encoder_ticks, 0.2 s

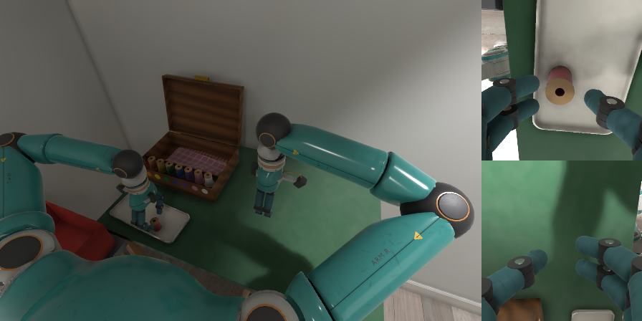R joints 132 80 -70 125 -63 97 85, 394 -180 962, 0 0 -100, -99 14 0, 24, tips 0 -21 146, 12 20 146, -12 20 147. L joints 117 78 -72 141 -79 86 81, 351 169 842, 0 1 -100, 99 -14 0, 39, tips 0 29 146, 12 -27 146, -12 -28 147. Torso joints 333. Base. Camera 1 -219 1479, 71 20 -68, 24 -97 -3
3546,2961,1256,3467,1333,3155,3016,24,0,-21,146,12,20,146,-12,20,147,3374,2939,1224,3651,1146,3026,2968,39,0,29,146,12,-27,146,-12,-28,147,333,0,0,2048

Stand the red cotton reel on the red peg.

3547,2961,1256,3467,1334,3155,3016,24,0,-21,146,12,20,147,-12,20,147,3352,2933,1213,3655,1114,3015,2974,40,0,29,146,12,-27,146,-12,-28,146,333,0,0,2048
